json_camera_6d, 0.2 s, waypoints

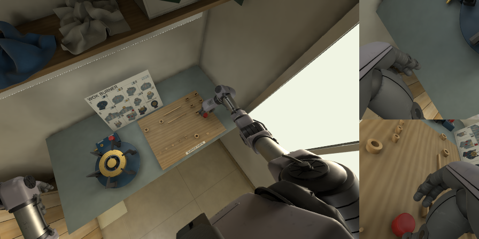R 195 -47 956, -1 37 93, -96 27 -11, 49, tips 15 15 124, 23 79 125, 5 79 125, -11 40 66, -27 38 59. L -577 346 564, 10 83 55, 56 41 -72, 96, tips 15 12 123, 26 -105 124, 5 -106 125, -16 -106 122, -40 -102 103. Base. Camera 943, 0 -36 -93
{"right": {"position": [0.195, -0.047, 0.956], "rotation": [0.287, 0.892, -0.348, -0.958, 0.266, -0.110], "gripper": 0.049, "thumb": [0.015, 0.015, 0.124], "index": [0.023, 0.079, 0.125], "middle": [0.005, 0.079, 0.125], "ring": [-0.011, 0.040, 0.066], "little": [-0.027, 0.038, 0.059]}, "left": {"position": [-0.577, 0.346, 0.564], "rotation": [0.824, -0.380, 0.419, 0.557, 0.413, -0.720], "gripper": 0.096, "thumb": [0.015, 0.012, 0.123], "index": [0.026, -0.105, 0.124], "middle": [0.005, -0.106, 0.125], "ring": [-0.016, -0.106, 0.122], "little": [-0.040, -0.102, 0.103]}, "base": [0.000, 0.000, 0.000]}

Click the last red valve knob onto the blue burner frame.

{"right": {"position": [0.196, -0.043, 0.968], "rotation": [0.287, 0.892, -0.348, -0.958, 0.266, -0.109], "gripper": 0.049, "thumb": [0.015, 0.015, 0.124], "index": [0.023, 0.079, 0.125], "middle": [0.005, 0.079, 0.125], "ring": [-0.012, 0.040, 0.065], "little": [-0.027, 0.038, 0.059]}, "left": {"position": [-0.577, 0.346, 0.563], "rotation": [0.824, -0.380, 0.419, 0.557, 0.413, -0.720], "gripper": 0.096, "thumb": [0.015, 0.012, 0.123], "index": [0.026, -0.105, 0.124], "middle": [0.005, -0.106, 0.125], "ring": [-0.016, -0.106, 0.122], "little": [-0.040, -0.102, 0.103]}, "base": [0.000, 0.000, 0.000]}
